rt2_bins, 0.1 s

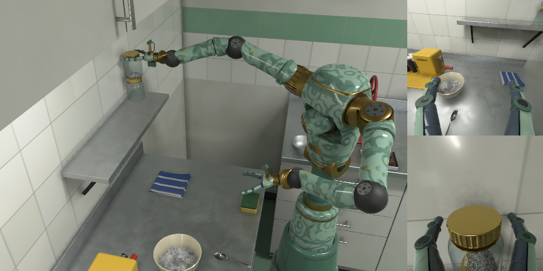R 483 -651 546, 70 -72 0, -72 -70 0, 83, tips 0 -47 96, 0 47 97. L 379 -11 291, 74 -63 -25, -65 -76 0, 83, tips 0 49 97, 0 -49 96. Camera 991 763 1118, -43 -72 -55, -86 52 -1

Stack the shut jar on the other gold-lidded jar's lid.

0 126 130 128 128 128 128 2 128 128 128 128 128 128 128 128 128 128 128 128 0 128 128 128 128 128 128
